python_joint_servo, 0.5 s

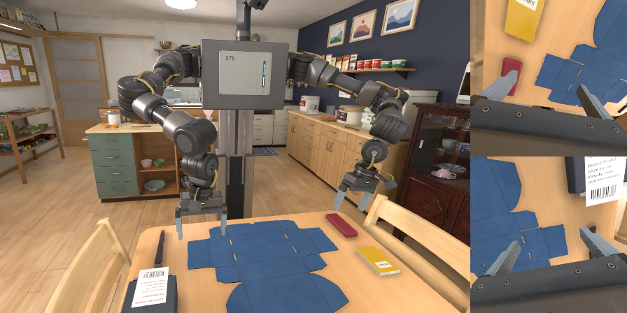R joints 73 20 -99 72 -71 -11 139, 555 -189 869, 0 0 -100, 6 -100 0, 110. L joints 62 47 -83 91 -70 -9 141, 481 316 878, -3 -20 -98, 22 -96 19, 110. Torso joints 862. Base. Camera 1139 -186 1290, -94 14 -31, 14 99 2
right.servo_j([1.268, 0.346, -1.723, 1.259, -1.242, -0.195, 2.417])
right.gripper.move(0.110)
left.servo_j([1.077, 0.829, -1.447, 1.585, -1.215, -0.149, 2.454])
left.gripper.move(0.110)
torso.move(0.862)
base.move(0.000, 0.000, 0.000)

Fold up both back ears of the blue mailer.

right.servo_j([1.267, 0.346, -1.723, 1.261, -1.242, -0.195, 2.419])
left.servo_j([1.210, 0.588, -1.647, 1.457, -1.232, -0.229, 2.492])
